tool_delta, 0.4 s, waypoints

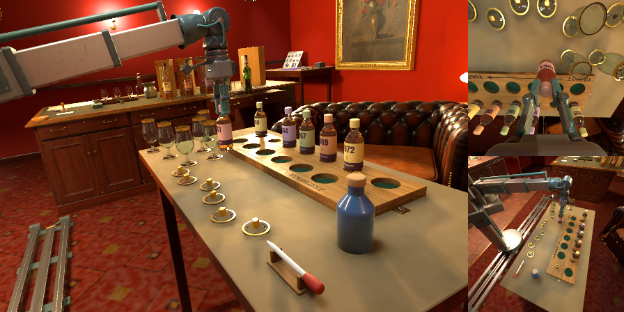R -47 143 875, 0 100 -1, -49 1 87, 19. Base. Camera 309, -3 31 95, 100 9 0

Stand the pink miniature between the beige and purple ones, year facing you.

R370516459499500489481 B500500500
